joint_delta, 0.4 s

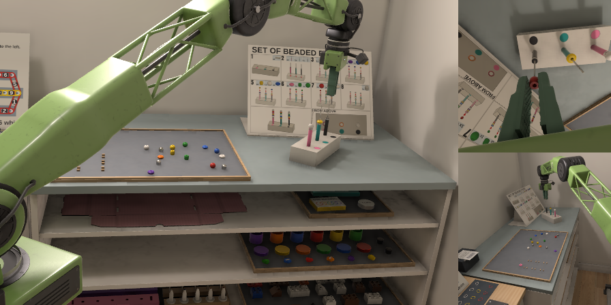R joints 18 59 41 0 80 69, 1080 -340 169, 0 0 -100, -100 -5 0, 12. Torso joints 547. Base. Camera -543 -702 579, 86 36 -35, 41 -91 8

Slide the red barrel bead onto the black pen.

R500505523500472500497 B500500500
